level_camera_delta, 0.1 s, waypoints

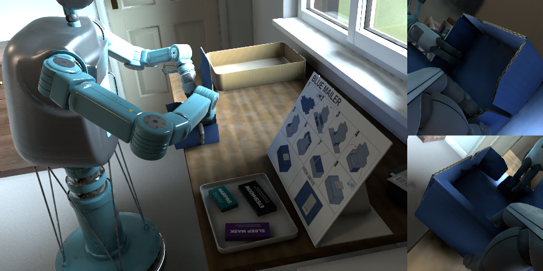R -76 685 1137, 1 100 -5, -17 5 98, 3, tips 16 45 121, 20 63 125, 4 64 124. L -100 665 1372, 19 98 2, -15 0 99, 0, tips 15 -36 124, 21 -48 125, 4 -49 125. Base. Camera 1457, -5 50 86, 99 10 0

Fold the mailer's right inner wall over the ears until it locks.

R500500499500500500497t504524487i500481493m500490496 L499505500501500501501t500500500i500499500m500499500 B500500500
